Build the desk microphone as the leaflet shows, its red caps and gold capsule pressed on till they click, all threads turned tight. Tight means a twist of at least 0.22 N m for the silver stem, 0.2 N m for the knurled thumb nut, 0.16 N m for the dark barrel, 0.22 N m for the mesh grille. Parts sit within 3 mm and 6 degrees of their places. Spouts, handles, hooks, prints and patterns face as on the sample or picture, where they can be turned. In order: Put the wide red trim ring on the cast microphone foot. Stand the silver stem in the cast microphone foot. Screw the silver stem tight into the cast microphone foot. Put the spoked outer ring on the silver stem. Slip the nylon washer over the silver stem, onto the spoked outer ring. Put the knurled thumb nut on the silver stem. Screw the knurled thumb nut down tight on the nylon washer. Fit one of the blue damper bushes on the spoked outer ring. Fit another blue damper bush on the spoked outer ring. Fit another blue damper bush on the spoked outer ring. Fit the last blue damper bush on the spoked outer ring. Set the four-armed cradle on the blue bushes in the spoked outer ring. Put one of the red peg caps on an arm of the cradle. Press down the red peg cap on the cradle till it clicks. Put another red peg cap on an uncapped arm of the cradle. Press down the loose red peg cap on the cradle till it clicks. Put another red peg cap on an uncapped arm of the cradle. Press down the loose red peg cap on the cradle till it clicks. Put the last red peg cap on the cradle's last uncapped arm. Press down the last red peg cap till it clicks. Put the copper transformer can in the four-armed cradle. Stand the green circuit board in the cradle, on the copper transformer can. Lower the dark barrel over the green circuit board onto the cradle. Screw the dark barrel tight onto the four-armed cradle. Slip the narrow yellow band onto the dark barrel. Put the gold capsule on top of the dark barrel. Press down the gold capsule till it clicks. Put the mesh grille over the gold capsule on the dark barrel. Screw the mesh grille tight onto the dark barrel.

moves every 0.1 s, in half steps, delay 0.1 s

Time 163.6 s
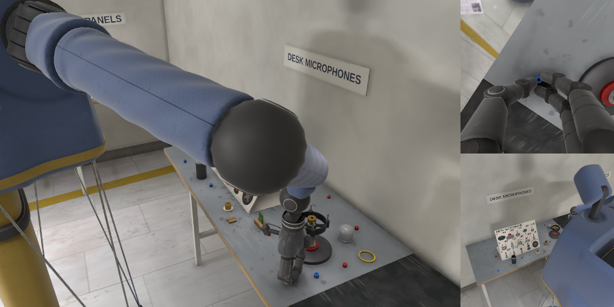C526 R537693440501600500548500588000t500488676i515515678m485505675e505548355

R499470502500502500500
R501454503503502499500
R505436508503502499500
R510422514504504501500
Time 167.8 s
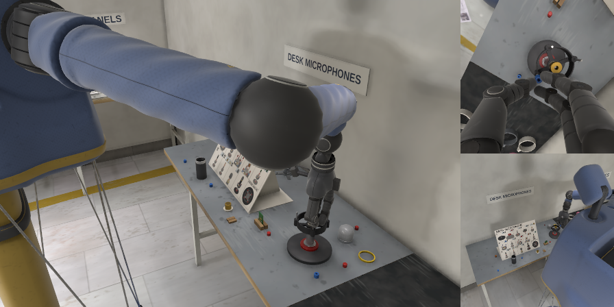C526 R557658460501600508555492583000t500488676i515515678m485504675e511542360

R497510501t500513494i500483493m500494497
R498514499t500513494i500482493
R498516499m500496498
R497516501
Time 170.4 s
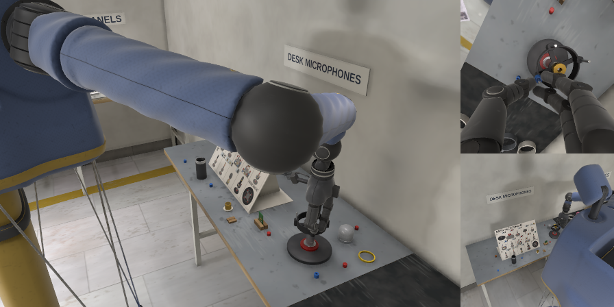C526 R558664460501600508555492583000t500487676i515516679m485502674e511544361

Ri500503499
Rt500498500i500501500m500506501
R496496500t500495501i500502501m500511503
R496488499500502500500t500495501i500501500m500512503
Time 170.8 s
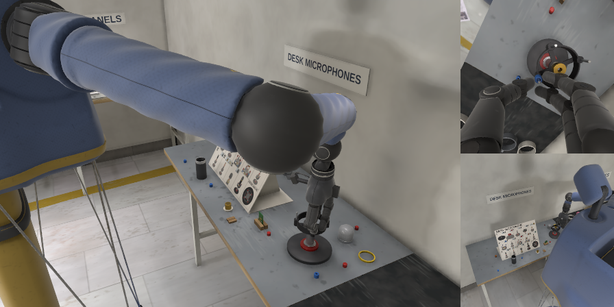C526 R558664460501600508555492583007t500484675i515519678m485507674e511544361

R497478497498506499500
R496464488497510501500m500505501
R497456473497514501500t500499500m500503501
R501470447496518500500
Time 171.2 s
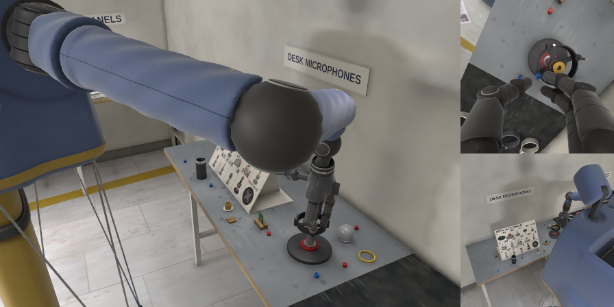C526 R557660459501600507558493581018t500479676i515520678m485518677e510543360

R500496430496522500500
R498538435496524500500
R500568455495524502500
R500580477493522502500
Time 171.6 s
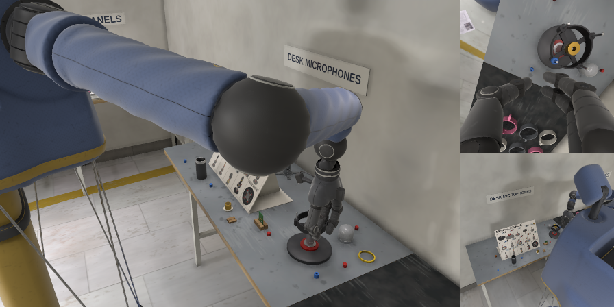C526 R558660446502600505570495571019t500479676i515520678m485520678e505541354

R500576489494520500500
R497566497496518499500
R495554496498514499500e510518514
R494540500498510499500e508512512
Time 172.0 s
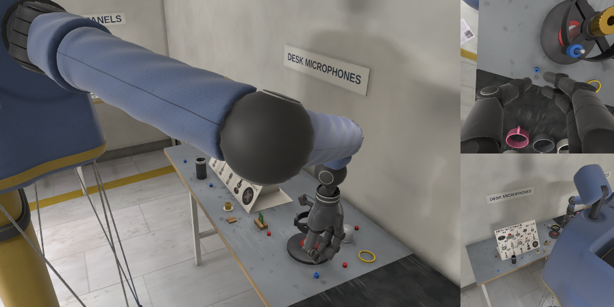C526 R558677442501600500580499560019t500478676i515520678m485520678e507546357

R497528501e508510512
R498518499500502500500
R498510499
R496504500
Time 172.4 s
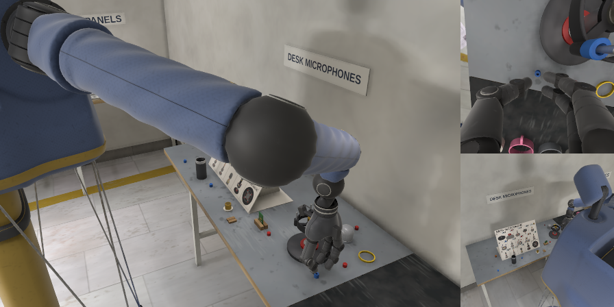C526 R558684442501600500583500556019t500478676i515520678m485520678e509548359

R497502501
R497498501
hold
R497496501
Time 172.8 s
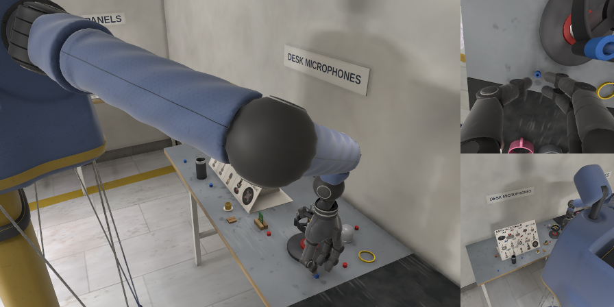C526 R558685442501600500583500556019t500478676i515520678m485520678e509549360

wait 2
R497500501
R497504501
R500508500
R500508500
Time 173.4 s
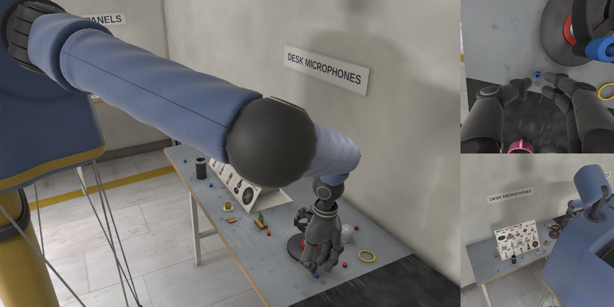C526 R558686442501600500583500556019t500478676i515520678m485520678e509549360

R498508499
R497508501
R497508501
R497508501
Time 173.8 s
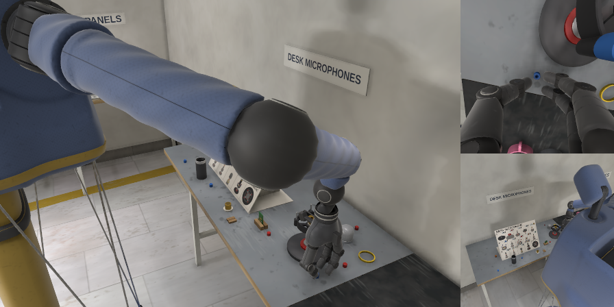C526 R559689442501600500583500556019t500478676i515520678m485520678e510550361

R497508501
R497508501
R498508499
R498508499
